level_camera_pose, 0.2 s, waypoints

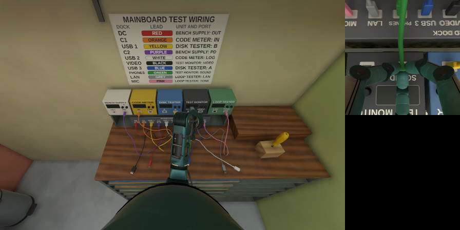R 101 589 501, -1 58 82, -87 -41 28, 5, tips 0 -12 151, 11 6 151, -6 3 150. Base. Head 0 50. Camera 749, 0 76 64, 100 0 0
R525647375499558582413459528005t500500500i500500500m500500500 B500500500 E500500

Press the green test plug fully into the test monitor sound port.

R525648378499558582413459528004t501518490i480485485m516491489 E500499
